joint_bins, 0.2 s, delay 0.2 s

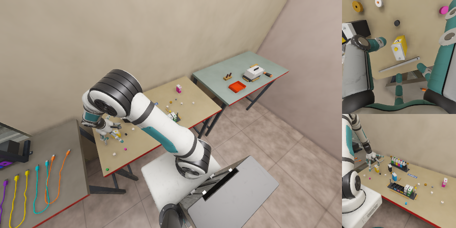R joints -37 38 102 -19 34 -38, 548 311 120, 22 -7 -97, 0 100 -7, 94, tips 0 -55 147, 113 -37 129, 32 45 147, -32 45 147, -113 -37 129. Torso joints 785. Base. Camera 4 150 861, 49 -31 -82, -53 -85 0

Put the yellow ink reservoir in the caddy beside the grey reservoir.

128 131 128 127 126 129 138 128 132 128 128 128 128 126 125 128 130 125 128 128 128 128 128 128 128 128
